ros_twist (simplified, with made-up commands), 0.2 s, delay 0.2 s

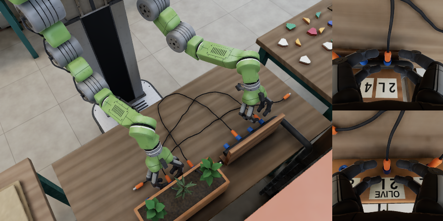R 641 -118 756, 52 1 -85, -2 100 0, 34, tips 19 -27 131, 18 24 131, -18 21 130, -18 -21 130. L 635 324 755, 49 1 -87, -1 100 0, 36, tips 19 27 131, 18 -24 131, -18 -21 131, -18 21 131. Base. Camera 882 -239 1703, -45 25 -86, 56 82 -5

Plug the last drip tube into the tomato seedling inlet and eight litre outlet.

right_twist: {linear: {x: -0.057, y: -0.038, z: 0.048}, angular: {x: 0.00, y: 0.02, z: -0.69}}
right_gripper: {position: 0.038}
right_thumb: {thumb_x: 0.000, thumb_y: 0.000, thumb_z: 0.000}
right_index: {index_x: 0.000, index_y: 0.000, index_z: 0.000}
right_middle: {middle_x: 0.000, middle_y: 0.000, middle_z: 0.000}
right_ring: {ring_x: 0.000, ring_y: 0.000, ring_z: 0.000}
left_twist: {linear: {x: -0.030, y: 0.122, z: 0.039}, angular: {x: 0.02, y: 0.03, z: 0.84}}
left_gripper: {position: 0.038}
left_thumb: {thumb_x: 0.000, thumb_y: 0.001, thumb_z: -0.006}
left_index: {index_x: 0.000, index_y: 0.000, index_z: 0.000}
left_middle: {middle_x: 0.000, middle_y: 0.000, middle_z: 0.000}
left_ring: {ring_x: 0.000, ring_y: -0.001, ring_z: -0.005}
cmd_vel: {linear: {x: 0.000, y: 0.000}, angular: {z: 0.00}}
